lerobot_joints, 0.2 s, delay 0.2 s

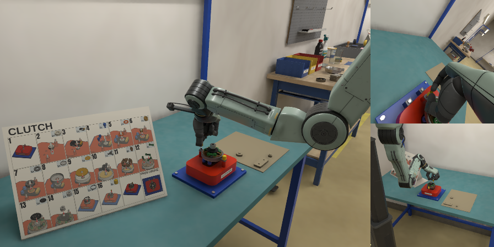R joints -35 16 85 -38 -94 78, 583 197 115, 2 -2 -100, 67 -74 3, 1, tips 23 40 129, 25 67 131, 8 54 76, -13 52 67. Torso joints 841. Base. Camera -202 694 587, 81 -44 -39, -46 -89 3
{"j1.pos": -34.9, "j2.pos": 16.0, "j3.pos": 84.6, "j4.pos": -38.5, "j5.pos": -93.9, "j6.pos": 77.7, "grip.pos": 1, "thumb_x.pos": 22.6, "thumb_y.pos": 40.0, "thumb_z.pos": 128.6, "index_x.pos": 24.6, "index_y.pos": 66.7, "index_z.pos": 130.7, "middle_x.pos": 8.4, "middle_y.pos": 53.9, "middle_z.pos": 76.1, "ring_x.pos": -13.4, "ring_y.pos": 52.1, "ring_z.pos": 67.2, "t1.pos": 841.1, "forward.pos": 0.0, "left.pos": 0.0, "turn_left.pos": 0.0}

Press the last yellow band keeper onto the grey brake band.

{"j1.pos": -34.7, "j2.pos": 15.9, "j3.pos": 84.4, "j4.pos": -38.4, "j5.pos": -93.6, "j6.pos": 77.7, "grip.pos": 0, "thumb_x.pos": 23.5, "thumb_y.pos": 46.8, "thumb_z.pos": 125.6, "index_x.pos": 25.7, "index_y.pos": 61.1, "index_z.pos": 127.8, "middle_x.pos": 8.4, "middle_y.pos": 53.2, "middle_z.pos": 76.7, "ring_x.pos": -13.4, "ring_y.pos": 52.2, "ring_z.pos": 67.2, "t1.pos": 841.1, "forward.pos": -0.2, "left.pos": 0.0, "turn_left.pos": 0.0}
